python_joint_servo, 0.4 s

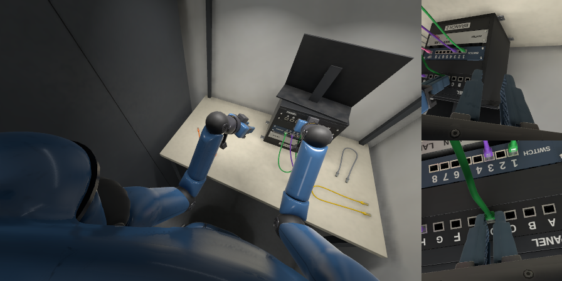R joints -1 20 116 -7 -80 6, 670 -237 234, 82 -11 -56, 13 99 0, 11. L joints -18 16 128 14 -94 -11, 558 2 251, 64 -47 -61, 59 80 0, 26. Torso joints 665. Base. Camera 101 23 742, 56 19 -81, 32 -95 0
right.servo_j([-0.010, 0.344, 2.018, -0.123, -1.393, 0.098])
right.gripper.move(0.011)
left.servo_j([-0.315, 0.285, 2.236, 0.251, -1.634, -0.186])
left.gripper.move(0.026)
torso.move(0.665)
base.move(0.000, 0.000, 0.000)

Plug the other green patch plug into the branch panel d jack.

right.servo_j([-0.016, 0.164, 2.031, -0.177, -0.896, 0.149])
right.gripper.move(0.006)
left.servo_j([-0.315, 0.284, 2.237, 0.251, -1.633, -0.186])
